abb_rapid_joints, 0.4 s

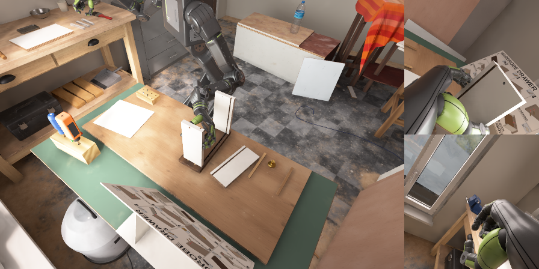R joints 17 51 16 119 61 -69 3, 499 -357 1108, 48 11 -87, 84 22 49, 9, tips 18 30 106, 18 64 107, 7 43 74, -10 40 66, -21 39 60. L joints -24 28 40 112 -29 -50 147, 326 678 994, 87 47 -17, 48 -88 -2, 78, tips 15 -1 125, 24 -95 125, 6 -94 125, -11 -43 56, -22 -42 51. Torso joints 446. Base. Camera 559 1143 1594, -33 -58 -74, -88 48 1
T_ROB_R: MoveAbsJ [16.8,51.5,15.5,119.2,60.6,-68.6,3.3], vmax, fine, tool0;
T_ROB_R: g_MoveTo 8.9;
T_ROB_R: Set_thumb [18.0,29.6,106.3];
T_ROB_R: Set_index [17.6,64.1,107.3];
T_ROB_R: Set_middle [6.7,43.0,73.6];
T_ROB_R: Set_ring [-9.9,39.7,66.4];
T_ROB_R: Set_little [-21.4,39.4,59.8];
T_ROB_L: MoveAbsJ [-24.4,28.2,39.6,112.2,-28.8,-50.0,146.9], vmax, fine, tool0;
T_ROB_L: g_MoveTo 78.3;
T_ROB_L: Set_thumb [15.4,-1.2,124.7];
T_ROB_L: Set_index [23.6,-94.6,125.5];
T_ROB_L: Set_middle [5.9,-94.5,125.2];
T_ROB_L: Set_ring [-10.5,-43.1,56.2];
T_ROB_L: Set_little [-22.2,-42.0,50.7];
Set_torso [446.1];
Set_base [0.0,0.0,0.0];

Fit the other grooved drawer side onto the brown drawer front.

T_ROB_R: MoveAbsJ [16.9,51.5,15.4,119.2,60.6,-68.7,3.3], vmax, fine, tool0;
T_ROB_R: g_MoveTo 9.1;
T_ROB_R: Set_thumb [17.9,29.5,106.3];
T_ROB_R: Set_index [17.3,63.9,107.2];
T_ROB_R: Set_middle [6.6,43.3,73.2];
T_ROB_R: Set_ring [-9.9,39.7,66.5];
T_ROB_R: Set_little [-20.7,39.4,59.0];
T_ROB_L: MoveAbsJ [-24.0,27.2,39.2,111.2,-30.2,-48.7,147.5], vmax, fine, tool0;
T_ROB_L: g_MoveTo 62.8;
T_ROB_L: Set_thumb [18.1,-46.2,117.8];
T_ROB_L: Set_index [22.0,-69.6,125.5];
T_ROB_L: Set_middle [6.2,-70.7,122.1];
T_ROB_L: Set_ring [-10.7,-43.3,56.1];
T_ROB_L: Set_little [-21.8,-42.0,50.6];
Set_base [-0.1,0.2,0.0];
